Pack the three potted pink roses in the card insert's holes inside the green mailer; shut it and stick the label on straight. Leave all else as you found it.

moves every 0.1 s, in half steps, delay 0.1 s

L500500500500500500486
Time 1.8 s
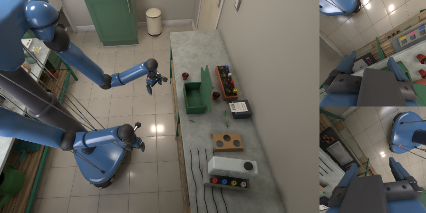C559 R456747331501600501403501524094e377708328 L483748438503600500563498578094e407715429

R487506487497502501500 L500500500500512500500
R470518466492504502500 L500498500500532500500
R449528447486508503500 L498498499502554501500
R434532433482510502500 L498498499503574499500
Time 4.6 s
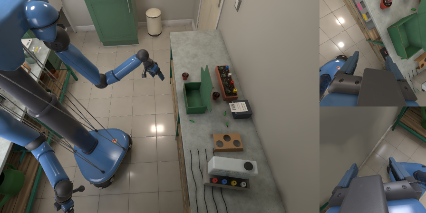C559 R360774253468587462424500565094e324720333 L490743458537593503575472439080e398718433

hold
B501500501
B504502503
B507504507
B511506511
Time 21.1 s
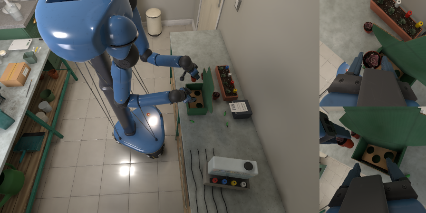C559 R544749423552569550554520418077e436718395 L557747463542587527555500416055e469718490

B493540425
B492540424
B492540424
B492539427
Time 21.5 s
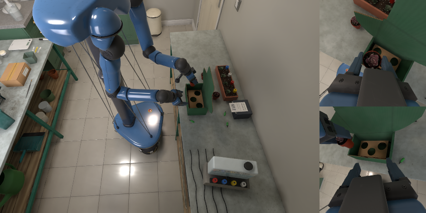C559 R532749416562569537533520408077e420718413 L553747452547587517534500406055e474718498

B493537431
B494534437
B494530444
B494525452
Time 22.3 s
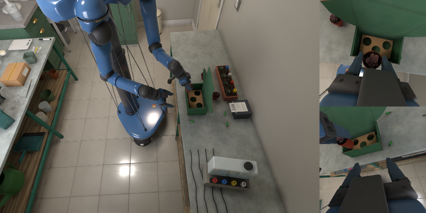C559 R513749412571569515502519402077e406718447 L545746440550587501503500400055e485718509

hold
hold
hold
hold
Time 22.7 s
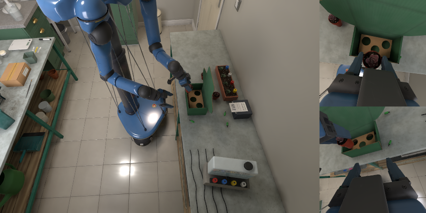C559 R512749411571569515502520402077e405718448 L544747439550587501502500400055e485718509

hold
R519502489498490496500 L540512493500498500500
R540504471497480493500 L574526482500496500500
R553508458497472491500 L557524482
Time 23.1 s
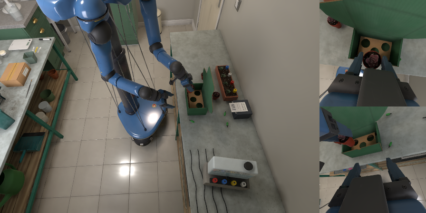C559 R515749410571568518508518402077e408718447 L550748438550587502503500400055e486718507

R562508452495468490500 L524516492498498499500
R561506451495466490500
R557504453493464488500
R557504453493464488500 L497496501
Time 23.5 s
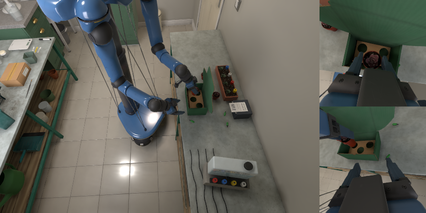C559 R529751399570563534533514407077e425721434 L556752436550587502505500400055e489717505

R555504452495466490500
R554504450495466490500
R553504451494466491500
R546504459494470491500
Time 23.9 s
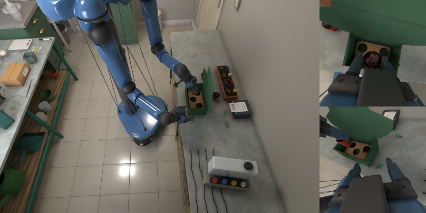C559 R541752389564559550558506419077e443717417 L555751436550586502505499400055e489717505

R535502468495478492500
R519498482496486495500
R507498493497494498500
R501500498
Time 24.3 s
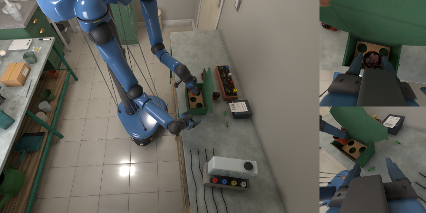C559 R548752383558557558570500429077e456710404 L556751436550587502505500400055e489716504

hold
R500500500500500500500 L500500500
hold
hold
hold
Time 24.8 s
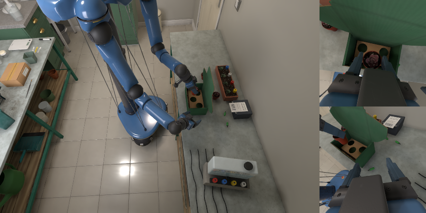C559 R548753382558557558570500429077e457709404 L555751436550586502505500400055e489717505

L501514496500504500500
L502534489500508500500
L501550491
L501558496
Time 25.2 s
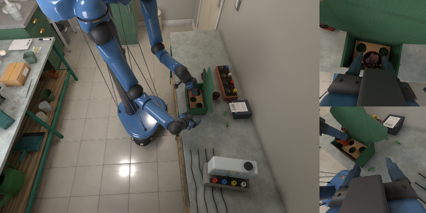C559 R548752382558557558570500429077e457709404 L556755435550587501502500400055e489717505

L500562500
L500562500
L499556502
L497548501
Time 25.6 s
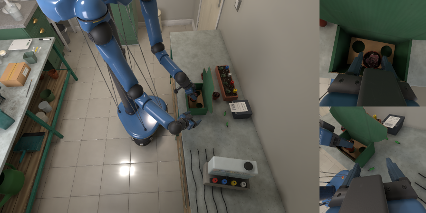C559 R548753382558557558570500429077e457710404 L556769435550586500501500400055e489717505

L497534501
L500520500
L500510500
L500504500500500500510
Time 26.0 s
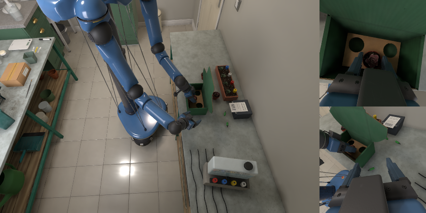C559 R548753382558557558570500429077e457709404 L556777435550586500501500400055e489717505

L500502500500500500505
hold
hold
hold
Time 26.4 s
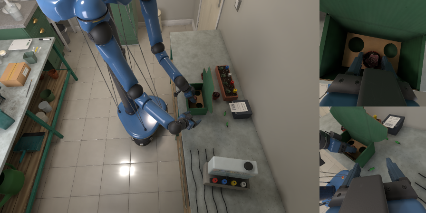C559 R548752383558557558570500429077e457709404 L556778435550586500501500400055e489716504

hold
R500498500
hold
hold
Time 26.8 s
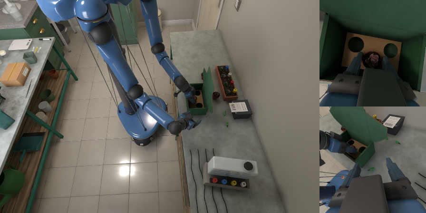C559 R548753382558557558570500429077e457709404 L556778435550586500501500400060e489717504

hold
L488480500
L474458500
L464440500
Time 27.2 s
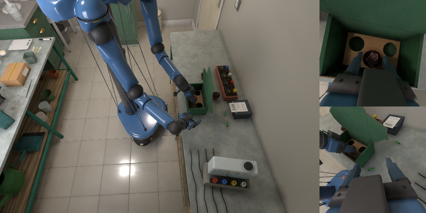C559 R548752382558557558570500429077e457709404 L554775434550586500501500400060e489717505

L463434502500502500520
L466438504502510501500
L473450509503518502500
L485464516502526504500
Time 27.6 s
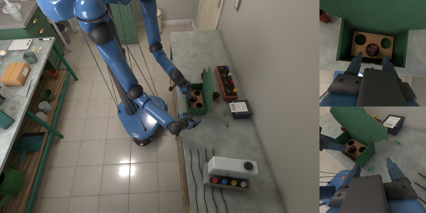C559 R548752382558557558570500429077e457709404 L546761435550587498496500400060e486718509

L496474528502532504500
L506484545501534506500
L514490559501534506500
L521496574501534506500
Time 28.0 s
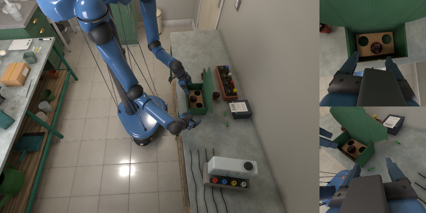C559 R548752382558557558570500429077e457709404 L546756443545589487471501404080e482720517

L525502586501534506500
L529506591501534506500
L531508592502532504500
L535508590502532501500
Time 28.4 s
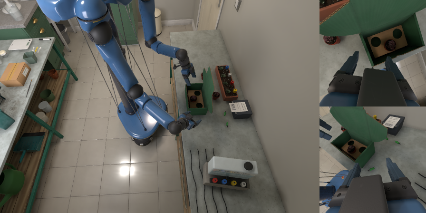C559 R548752382558557558570500429077e457709404 L552757462536591477447499415080e476721529

L535510585502534501500
L537512575502534501500
L538514563500534500500
L539514550498536499500
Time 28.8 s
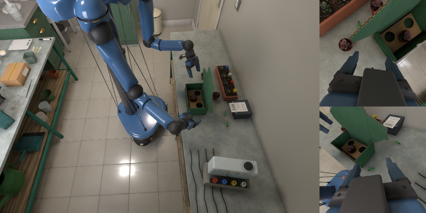C559 R548752382558557558570500429077e457709404 L560759480527591469427498431080e472721531

L539514540498536499500
L537514534497534501500
L538514530496534499500
L540514526495534497500
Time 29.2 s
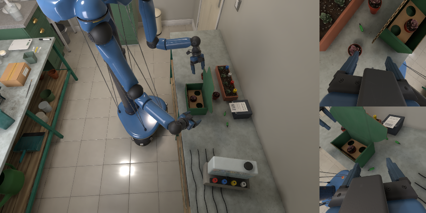C559 R548752382558557558570500429077e457709404 L569762488518590460412496453080e479721528

L540514524494534494500
L539514521496534495500
L538512518496534495500
L535510516496530495500
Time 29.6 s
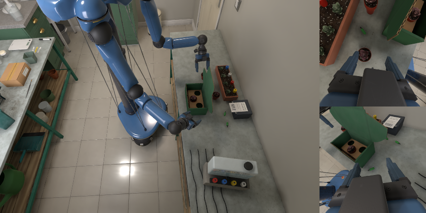C559 R548752382558557558570500429077e457709404 L578766493509588452402498479080e491720528

L526508515498524496500
L513504509499514497500
L507502504500506500500
L502500501500502500500
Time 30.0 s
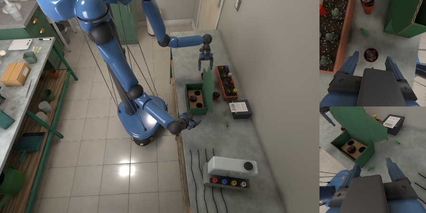C559 R548753382558557558570500429077e457709404 L582767496503586450400500494080e500718528

hold
hold
hold
hold
L501520498
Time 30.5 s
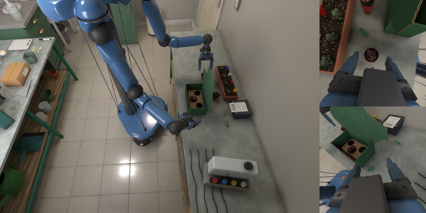C559 R548752382558557558570500429077e457709404 L583767496503586450400500495080e501717528

L502538497
L503540492
L502534487500500500472
L500528486
